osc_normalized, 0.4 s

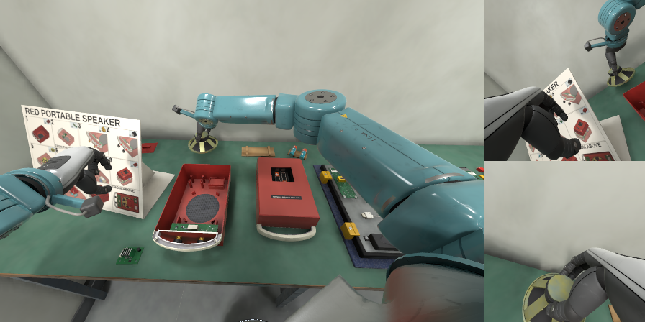R 750 -163 107, 29 31 -91, 74 -68 0, 48, tips 15 15 124, 22 78 125, 4 79 125. L 560 117 195, 41 -9 -91, -89 19 -42, 23, tips 15 -20 124, 15 -73 125, 6 -43 74. Base. Head -29 43. Camera 185 -40 484, 64 -35 -68, -48 -88 0

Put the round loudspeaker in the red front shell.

[-0.437, 0.189, 0.309, 0.003, 0.003, 0.434, 0.31, 0.000, 0.000, 0.000, 0.000, 0.000, 0.000, 0.000, 0.000, 0.000, 0.000, 0.000, 0.000, 0.000, 0.000, 0.000, 0.52, 0.000, 0.000, 0.000, 0.000, 0.000, 0.000, 0.000, 0.000, 0.000, 0.000, 0.000, 0.000, 0.000, 0.000]
